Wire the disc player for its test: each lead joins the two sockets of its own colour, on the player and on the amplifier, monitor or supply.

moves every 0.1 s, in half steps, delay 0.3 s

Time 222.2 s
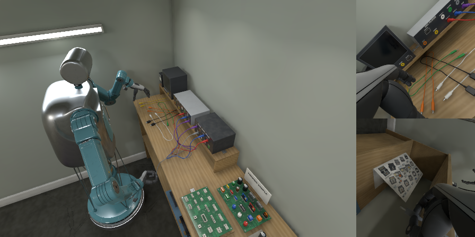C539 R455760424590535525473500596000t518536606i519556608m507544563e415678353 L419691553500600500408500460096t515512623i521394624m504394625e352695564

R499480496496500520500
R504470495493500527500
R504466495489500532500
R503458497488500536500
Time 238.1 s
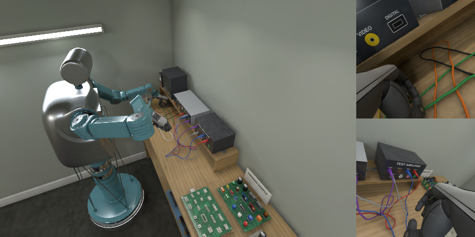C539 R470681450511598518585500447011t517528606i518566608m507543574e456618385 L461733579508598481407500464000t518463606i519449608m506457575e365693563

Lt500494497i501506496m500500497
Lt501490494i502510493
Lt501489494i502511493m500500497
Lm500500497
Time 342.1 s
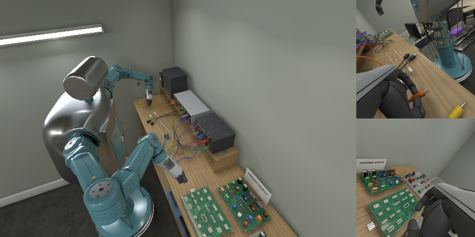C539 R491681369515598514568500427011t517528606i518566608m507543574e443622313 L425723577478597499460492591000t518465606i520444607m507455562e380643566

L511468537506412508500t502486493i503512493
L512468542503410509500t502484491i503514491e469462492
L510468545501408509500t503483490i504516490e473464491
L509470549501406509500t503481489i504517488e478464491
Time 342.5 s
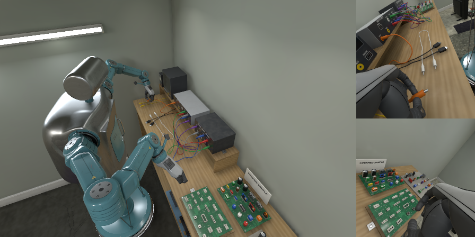C539 R491681369515598514568500427011t517528606i518566608m507543574e443622313 L428716582477597490416485552000t517465605i519444607m507455563e372633566

L506470552501406511500
L507472555497408510500t503480488i504519487
L505474554495408509500
L504476552495408509500
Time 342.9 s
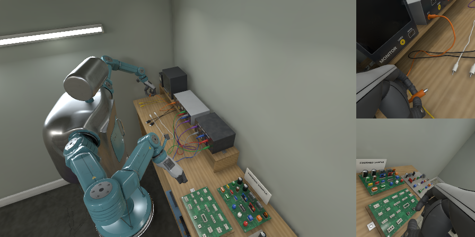C539 R491681369515598514568500427011t517528606i518566608m507543574e443623313 L430710592481596477403478489000t518464605i519444607m507455563e367625564

L503478549493410508500
L502482547492414506500
L501486542492416504500e537472497
L501490536492420504500e539472496
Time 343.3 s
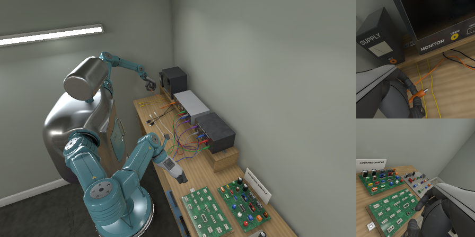C539 R491681369515598514568500427011t517528606i518566608m507543574e443623313 L431704602494594465432471433000t518464606i519444608m507455563e368618563

L503492528491424501500e539478496
L503494524492430499500
L501500517494436500500
L501500511494442500500
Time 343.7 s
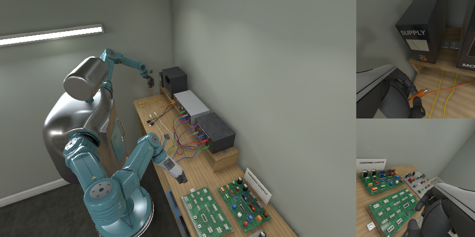C539 R491681369515598514568500427011t517528606i518566608m507543574e443623313 L432701611513591461481464409000t518464606i519444608m507455563e375613562

L503504505494448498500
L503504503496462499500t502482489i503517488
L506504502498476499500t502486492i503514491m500500499
L522502509500488500500t501490495i502511494m500500498
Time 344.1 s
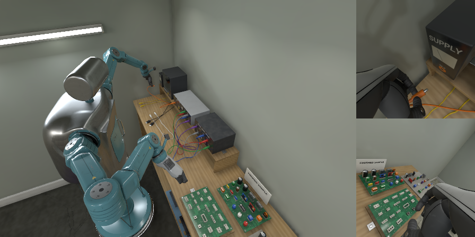C539 R491681369515598514568500427011t517528606i518566608m507543574e443623313 L433701614529589466521459411000t518464606i519444608m507455563e382610562

L535502516t501491496i501509495m500500499
L533502515i502509495
L522500509m500500501
L511498504
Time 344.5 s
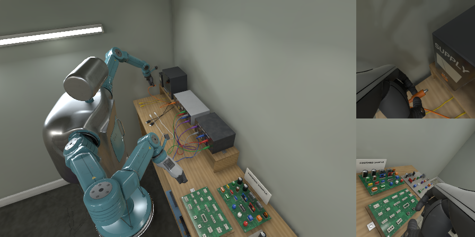C539 R491681369515598514568500427011t517528606i518566608m507543574e443623313 L437702615535589470535458416000t517464606i519444608m507455561e386610562

L504500501501500498500
hold
hold
hold
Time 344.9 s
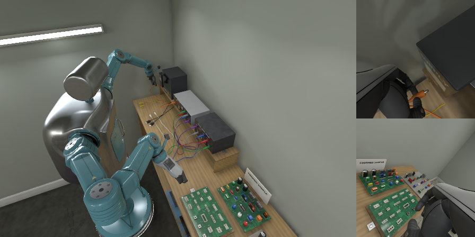C539 R491681369515598514568500427011t517528606i518566608m507543574e443623313 L441702617535589470535458416000t517465606i519444608m507455562e389614563

L513498506496490505500
L522496511495484509500
L522498509498486508500
L515500505t502490495
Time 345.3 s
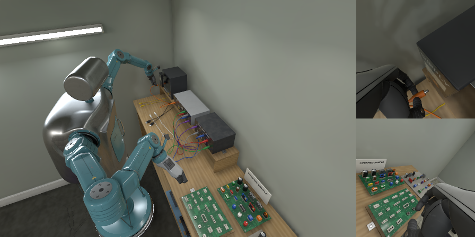C539 R491681369515598514568500427011t517528606i518566608m507543574e443623313 L441702617535589470535458416000t517465606i519444608m507455562e389614563

L511500504
L511500506
hold
Li501510494
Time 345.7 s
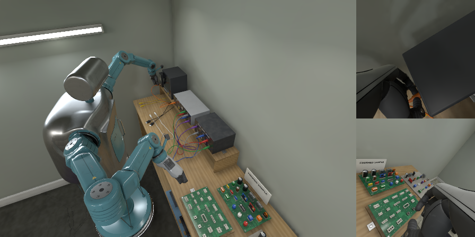C539 R491682369515598514568500427011t517528606i518566608m507543574e443623313 L445702619534590472544458420000t517465606i519444608m507455562e395617562

L504498501t504487493i502512492
Lt504485491i503514491
Lt504483490i503515490
L504500501t504480488i504518488
